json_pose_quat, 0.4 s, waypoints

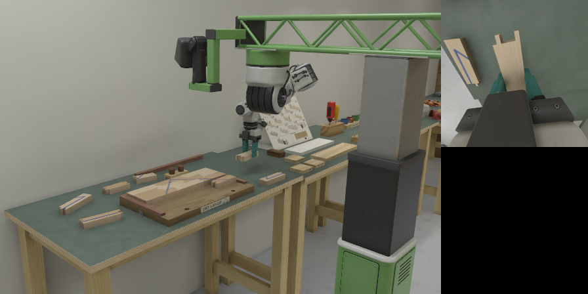R 733 -400 100, 0 0 -100, 100 9 0, 41. Base. Camera -568 1139 677, 67 -69 -26, -72 -70 1
{"arm": {"position": [0.733, -0.400, 0.100], "rotation": [0.001, -0.676, -0.737, -0.002], "gripper": 0.041}, "base": [0.000, 0.000, 0.000]}

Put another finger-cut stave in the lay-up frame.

{"arm": {"position": [0.734, -0.400, 0.100], "rotation": [0.000, -0.679, -0.734, -0.003], "gripper": 0.031}, "base": [0.001, 0.005, 0.000]}
